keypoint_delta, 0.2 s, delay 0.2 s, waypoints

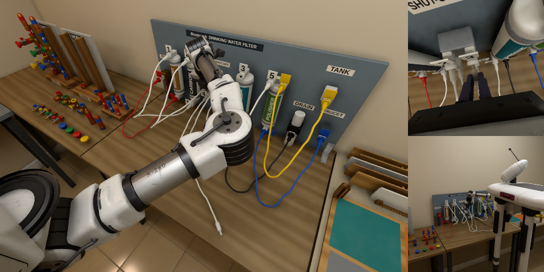R 22 468 697, 22 91 34, 85 -1 -53, 12. Base. Camera 684, -3 72 69, 100 4 0

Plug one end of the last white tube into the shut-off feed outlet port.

R505500509511500495491500507 B500500500
